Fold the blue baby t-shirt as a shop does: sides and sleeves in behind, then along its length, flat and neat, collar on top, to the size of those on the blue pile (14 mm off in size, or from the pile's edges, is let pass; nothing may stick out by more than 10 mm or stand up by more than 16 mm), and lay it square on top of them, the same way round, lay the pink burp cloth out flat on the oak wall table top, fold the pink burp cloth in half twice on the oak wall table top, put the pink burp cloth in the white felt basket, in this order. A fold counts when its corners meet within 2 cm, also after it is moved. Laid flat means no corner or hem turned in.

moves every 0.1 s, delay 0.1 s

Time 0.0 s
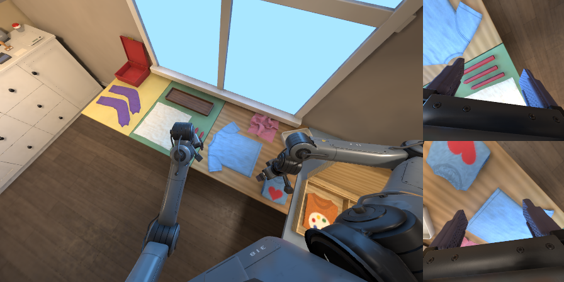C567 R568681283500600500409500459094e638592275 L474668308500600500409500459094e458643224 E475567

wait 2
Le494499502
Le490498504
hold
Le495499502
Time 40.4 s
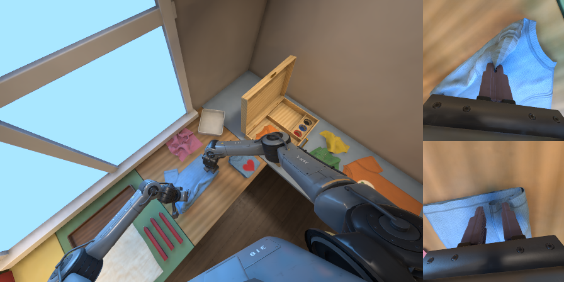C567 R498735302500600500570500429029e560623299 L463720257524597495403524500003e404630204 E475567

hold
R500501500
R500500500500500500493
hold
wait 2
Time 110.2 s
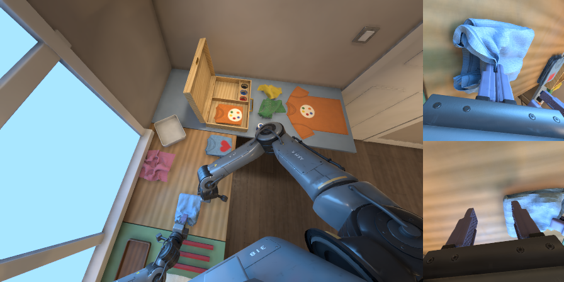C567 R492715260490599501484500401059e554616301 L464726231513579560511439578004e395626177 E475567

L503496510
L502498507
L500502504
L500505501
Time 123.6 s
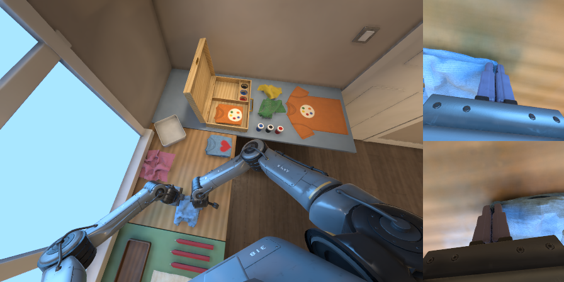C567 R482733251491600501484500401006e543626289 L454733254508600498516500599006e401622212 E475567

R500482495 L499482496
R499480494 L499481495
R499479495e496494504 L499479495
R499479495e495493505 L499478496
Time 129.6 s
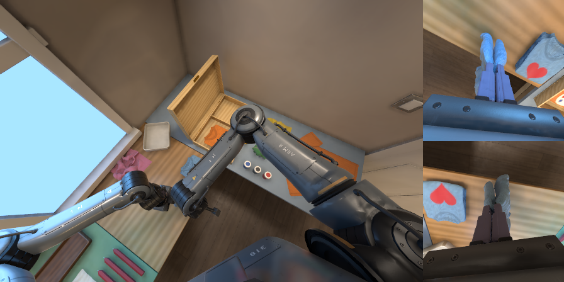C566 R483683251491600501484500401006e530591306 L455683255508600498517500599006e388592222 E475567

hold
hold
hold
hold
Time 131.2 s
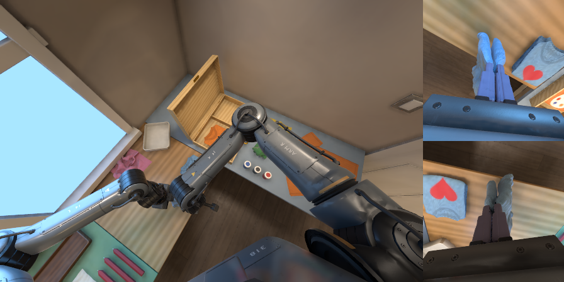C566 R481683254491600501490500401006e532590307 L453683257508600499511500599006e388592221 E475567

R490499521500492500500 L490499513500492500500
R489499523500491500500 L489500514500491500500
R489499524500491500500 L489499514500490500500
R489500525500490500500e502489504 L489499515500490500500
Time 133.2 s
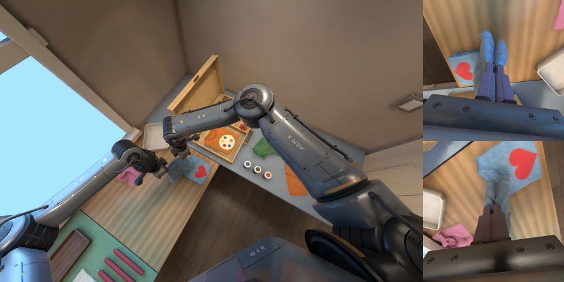C566 R463683310494600493568499427004e530575310 L442683290506600505432500574005e395593232 E475567

R499501520500490500500 L505501513500490500500
R498501519500491500500 L505501512500491500500
R499501517500491500500 L506501511500491500500e508499510
R500501514500492500500 L506500510500492500500
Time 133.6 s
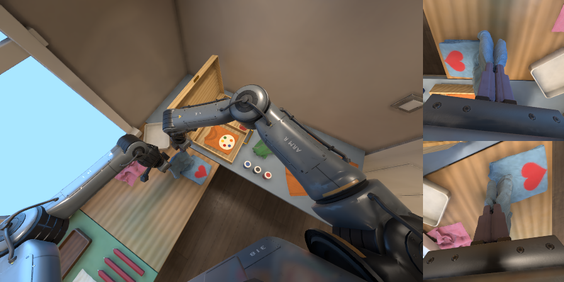C566 R462683320495600492580500439004e527575308 L445683297505600507421500561005e399594237 E475567

R500500513500493500500 L506500509500493500500
R500500511500493500500 L506500508500494500500
R500500509501494500500 L505501506500495500500
R500500505
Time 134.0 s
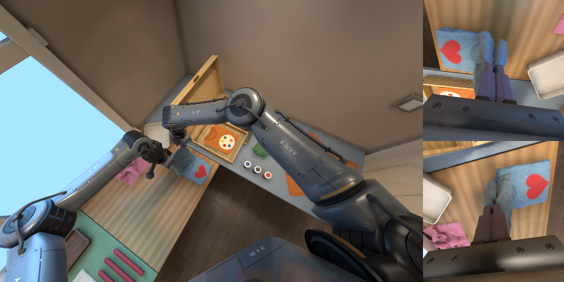C566 R462683325496600492585500448004e525575307 L447683300505600507415500553005e402594239 E475567

L500500501500499500500
hold
hold
hold
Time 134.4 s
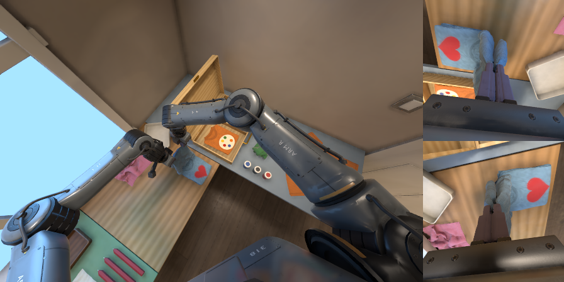C566 R462683326496600493586500450004e524575306 L448683301504600507414500551005e403595240 E475567

hold
hold
hold
hold
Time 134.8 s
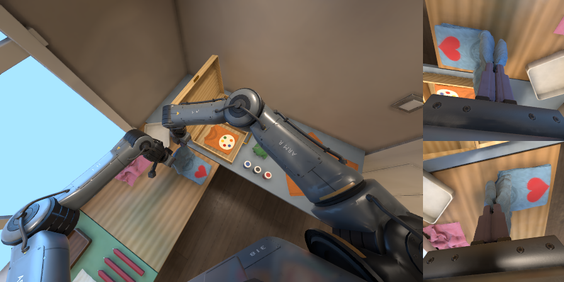C566 R462683326496600493586500450004e524575306 L448683301504600507414500551005e403595240 E475567

hold
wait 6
R498501502501499503500 L498500501502500503500
R496501503503499506500 L496500502504500506500
R495501503504500508500 L495500503505500508500
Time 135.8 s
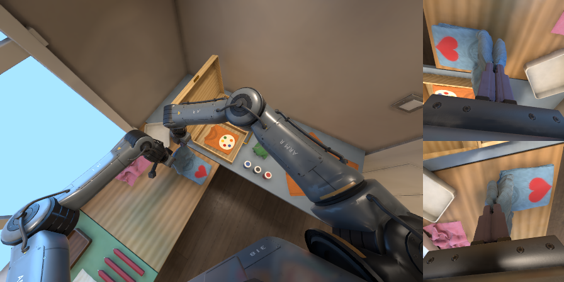C566 R461684327492600495587505450004e527575308 L447683302500599510414495551005e403594240 E475567

R493500504505500510500 L493500504505500509500
R493500504506500510500 L493500505506500510500
R494500504506500511500e518497510 L494501504506500511500
R494501503506500511500e518500509 L495501503506500510500
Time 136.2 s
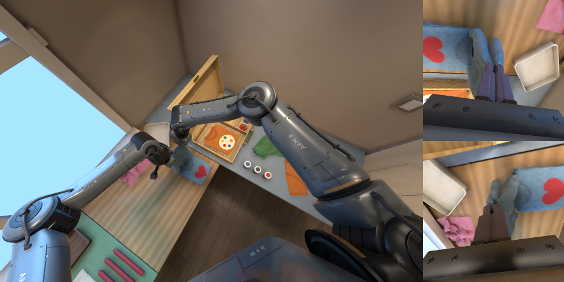C566 R458684328479598502585519451004e533575311 L444683303487598518416480550005e403594241 E475567

R496501503506500510500e518503508 L496502503506500509500
R497503501505500509500e516504506 L497503501505500509500
R499504500504500508500 L499504500504500508495
R500507500504500507500 L500506500504500507500
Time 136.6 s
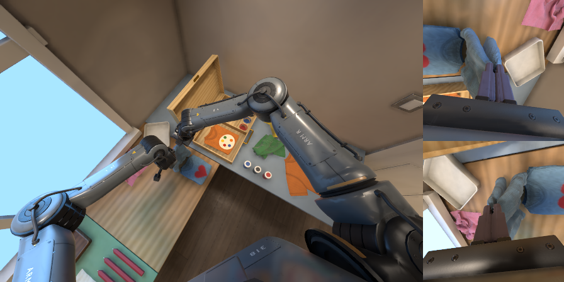C566 R457684329465593510581535453004e540574315 L443684304474593525420464548005e406594243 E475567

R500509500504500506500 L499509499503500506500
R501510500503500505500 L500510500503500505500
R500510500502500504500e509513500 L500510500502500504500
R500509500502500503500e509514500 L500509500502500503500
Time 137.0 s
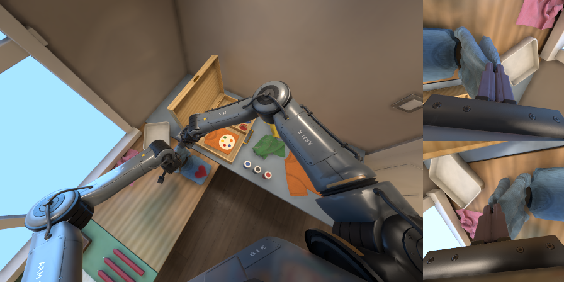C566 R457689329457589514577545455004e546580315 L442689304465589530423455546005e410597245 E475567

R500508501e506512499 L500508500
hold
R499501501500500501500
hold
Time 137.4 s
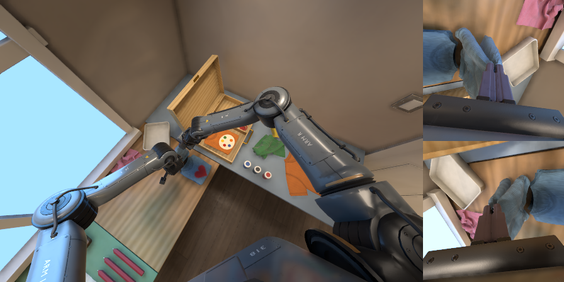C566 R457691329455588515576547455004e547583315 L442691304464588531424453545003e411599245 E475567

R501500499 L500500500
hold
hold
hold
hold
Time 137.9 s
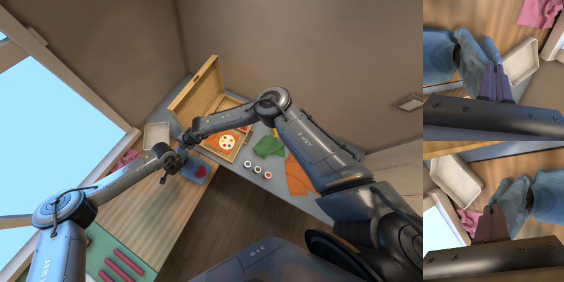C566 R457691329455588515576547455004e548583315 L442691304464588531424453545003e411599245 E475567

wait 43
R503501498 L504502498500500501500
R507503496501500501500 L508503496501500501500
R511504494 L510504494501500502500
R511504493501500502500 L510504494
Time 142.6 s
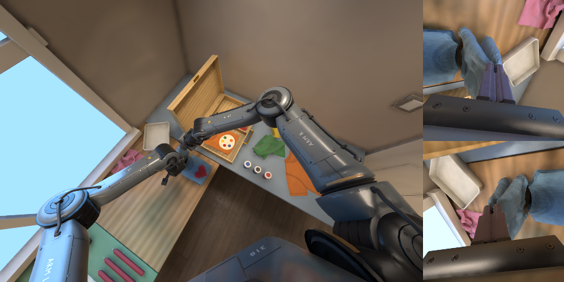C566 R459692328455588516576547456004e549584316 L444692303463588532424452545003e412600245 E475567

R510504494 L511504494501500502500
R511505494501500502500 L511505493
R511506493 L512506492501500502500
R513506493501500502500 L512506493501500502500
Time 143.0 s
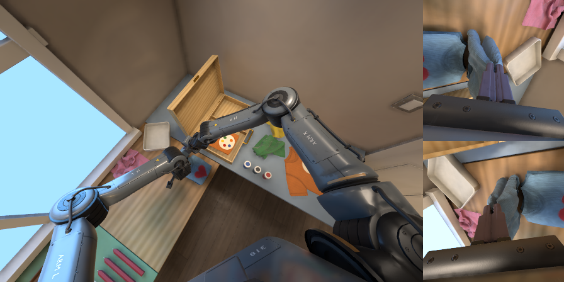C566 R464694325452586517575550456004e556585317 L450694300461586533426449544003e417604247 E475567

R513506493 L513507493501500502500e512506504
R513508492501500502500 L513507492e513505504
R512508492501500502500e518511499 L513508492501500502500
R513509492502500502500e519513498 L513509492501500502500
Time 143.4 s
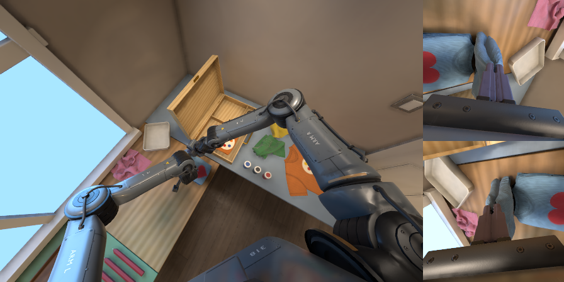C566 R470698321450585518573553457004e562588317 L456697296459585534427447543003e422607248 E475567

R514509492e515510498 L514510492501500502500
R513510492501500502500 L513510493501500502500
R514511493501500502500e516511497 L513511492501500502500
R514512492501499502500e518515495 L513511492
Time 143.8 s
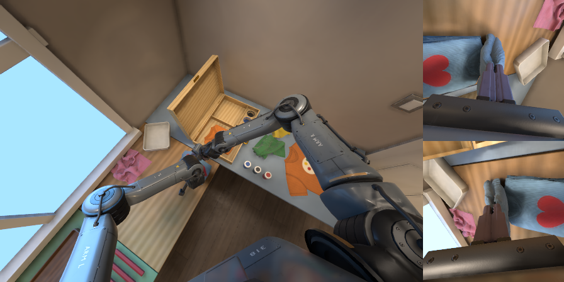C566 R476702318448583520572555458004e569593316 L462702293456583535429444542003e429611248 E475567

R514512492501500502500e517515494 L514512492501500501500
R513512492501500502500e513511495 L513512492501500502500
R512512492501500502500 L513512492501500502500
R512512493e512511494 L513512493
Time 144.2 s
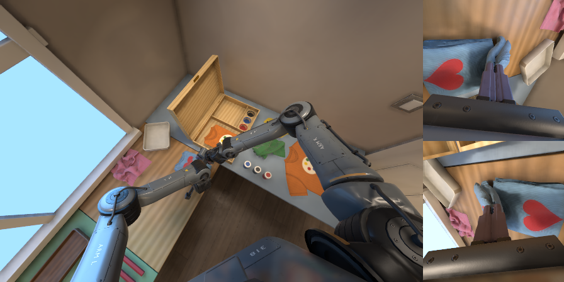C566 R482707314446581521571558459004e575598313 L468707289454581536430442542003e436616248 E475567

R513512493501500501500e515513493 L512512493501500501500
R513511493501500501500e513510494 L512511493
R512510493e510508495 L512510493501500501500
R510510494501500501500e507507495 L511510494
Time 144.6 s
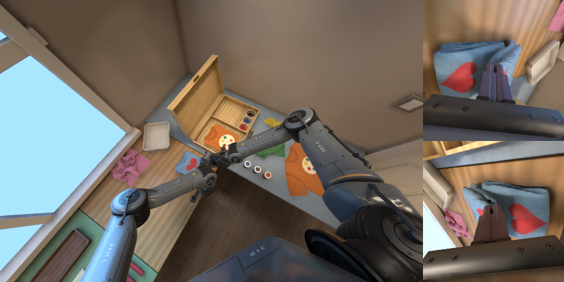C566 R487712312445581522570559459004e579602311 L472712287453580537430441541003e440618247 E475567

R510510494 L511510494500500501500
R510509494500500501500e510509494 L510509494
R511509494500500501500e513510492 L509508494501500501500
R510508494501500501500e511509492 L509508494
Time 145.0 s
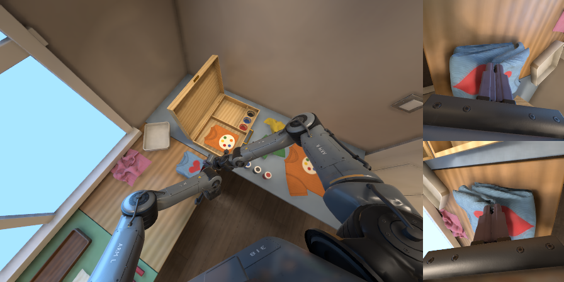C566 R492716309444580522569560460004e582606309 L477716284452580537431440541003e446621246 E475567

R508507495501500501500 L509508495
R508508496 L508508496500500501500
R507507497500500501500 L508507496
R507506496 L507506496e505506495
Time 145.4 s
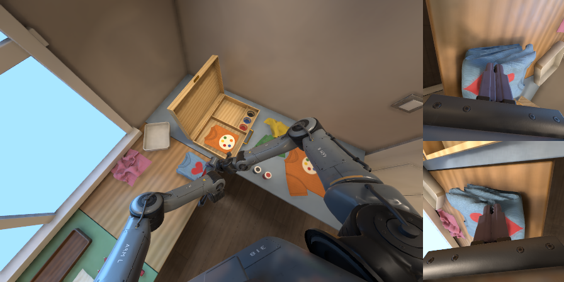C566 R495720307443579523569561460004e586609306 L481720282451579538432439540003e451623244 E475567

R504503497 L503503498
L500501499
hold
hold
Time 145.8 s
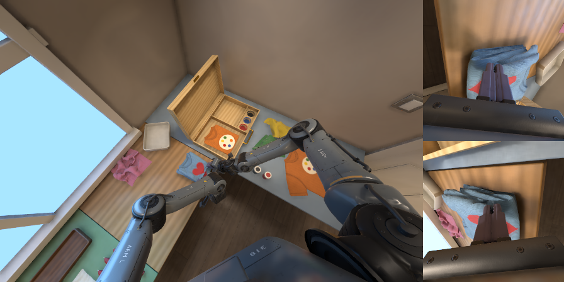C566 R497721306443579523568561460004e587610306 L482721281451579538432439540003e453625243 E475567

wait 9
R501501499 L502501499
R503503498 L504501497e501505495
R506503497 L506502496e501507493
R506503496 L506503497e502506494
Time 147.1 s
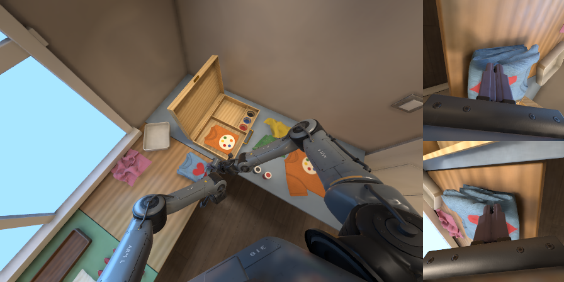C566 R497722305443579523568561460004e588610305 L483721280451579537432439540003e453627242 E475567

R506503497 L506503497e502505495
R507504497 L506503497e502504495
R506503497 L505503497e501504495
R505502497e506504496 L504502497501501500500e501504496
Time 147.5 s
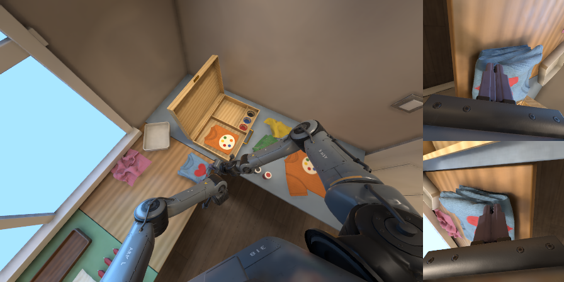C566 R500723304443579522568561460004e589611304 L486723279451579537432439540003e454629239 E475567

Re506504496 L502501498e500502498
L501500499500500500500e500501499
hold
hold
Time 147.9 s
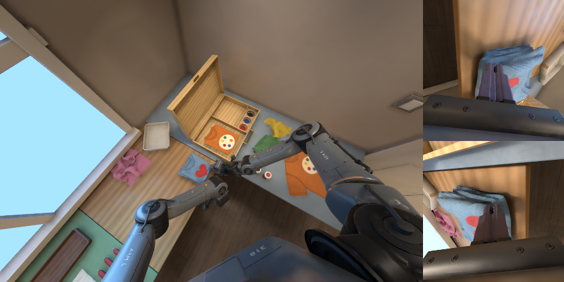C566 R501723303443579522568561460004e590611304 L487723278451579538432439540003e454629239 E475567

hold
R500500500500500500522 L500501500500500500523
hold
hold
hold
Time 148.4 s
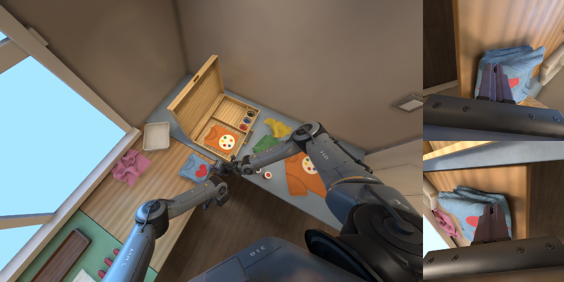C566 R501723303443579522568561460004e590611304 L487723278451579538432439540007e454629239 E475567

hold
hold
hold
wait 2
R501499500 L501499499
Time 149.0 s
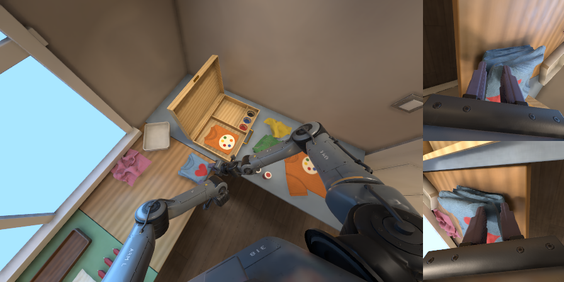C566 R501723303443579523568561460026e590611304 L487723278451579538432439540026e454629239 E475567

R502498499 L502497499
R504498498 L504497498
R505498498 L505498497e501505494
R507497497 L506497496e500506492
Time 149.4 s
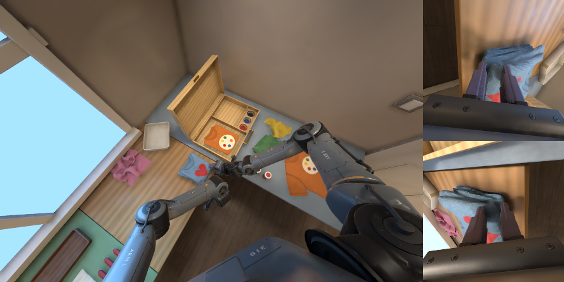C566 R502722303443579523568561460026e592611304 L488722278451579538432439540026e454630237 E475567

R507496497500500500503 L506495496500500500503e500506492
R506494498 L506494496e500506492
R505493498 L504493496e499507491
R504492499 L503492497e497508489
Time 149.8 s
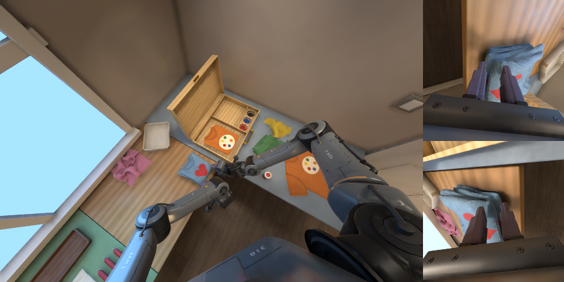C566 R505720302443579523568561460029e594609304 L490720276452579538432439540029e454632235 E475567

R502490499500500500506 L502491498500500500506e496508488
R501488500499500498500 L501489498499500498500e492507487
R500486500497500495513 L499487499497500495513e487507486
R495483502495500491500 L494484500495500491500e479508482
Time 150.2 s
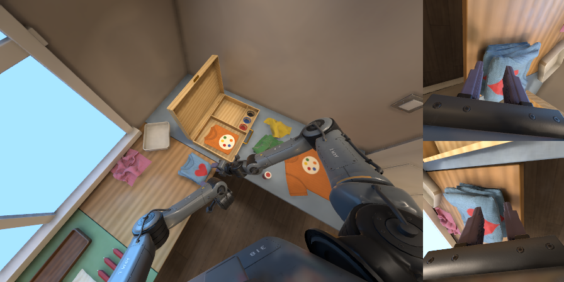C566 R506715301445580522570559459042e597606305 L491715275454581537431441541042e452636230 E475567

R491479504493501487513 L489481501494499487513e473509477
R486477505492501485500 L484480503493499485500e473510471
R484477507492500484511 L481480505493500485511e481510467
R484481508492500485500 L480484505493500486500e490510469
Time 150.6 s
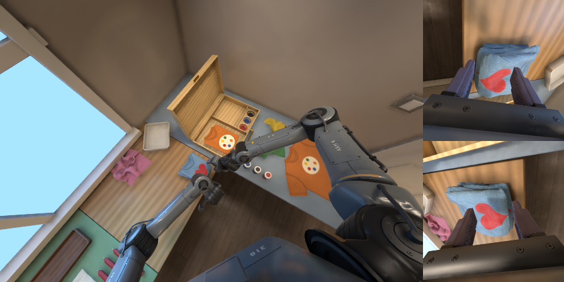C566 R501705303464592512580537453072e587597312 L485706276473593527419464546073e440641215 E475567

R484485508493501486507 L481489505493499487507e499509471
R485489508494500488500 L482493505494500489500e507509474
R484492508494500490506 L482496505495500491506e517510476
R484495507495500491500 L483497507496500492500e527511479
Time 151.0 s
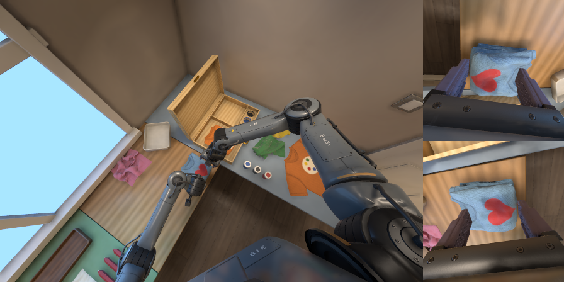C566 R495700307479598504585520451085e575594315 L478703278489598518415481549085e441645206 E475567

R484495507496500492505 L483498506496500493505e534509483
R485497507496500492500 L482498505496500494500e536505490
R486497508496499493504 L484498505497500494503e534502498
R488498507497499495500 L486499506498500495500e527499503
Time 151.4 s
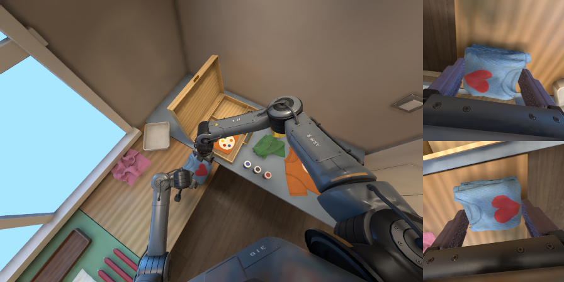C566 R487698310493600496587505450094e556592315 L469702281501599511413495550094e459648199 E475567

R491500505498500496500 L488500504498501496500e521498505
R495500502498500497500 L494500501498500498500e513498504
hold
R500500500
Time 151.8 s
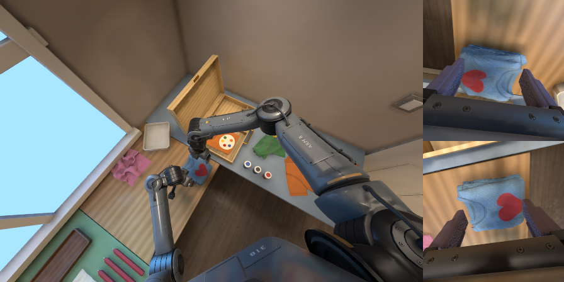C566 R485698312497600493587500450094e551592314 L466702281505599509413500550094e466647201 E475567

hold
hold
hold
L494502501500500500491
L487504502500500500478e490501497
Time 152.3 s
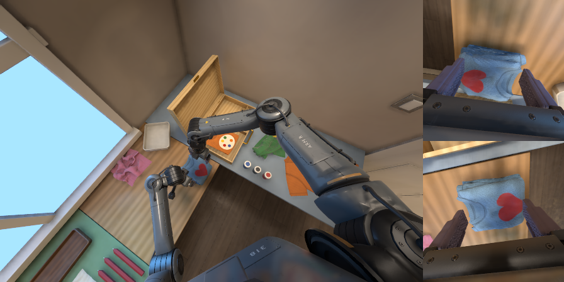C566 R485698312497600494587500450094e551592314 L466702281505599509413500550094e465647201 E475567

L482506502e488502496
L482508502499500500461e485501497
L480510503499500501500e481500497
R500500501 L480512503500500501460e479500497
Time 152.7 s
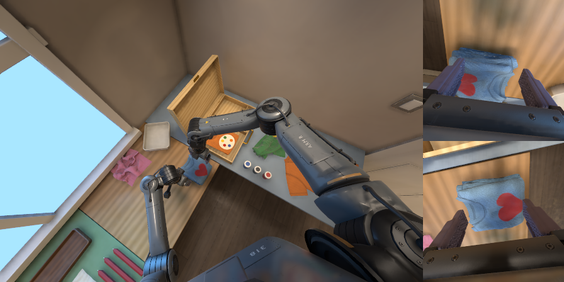C566 R485698312497600494587500450094e551591314 L458705283505600508413500550078e458648200 E475567

L481514502499500501464e476500499
L484515502499500500460e475497501
L487517503e475497501
L490518503500500501488
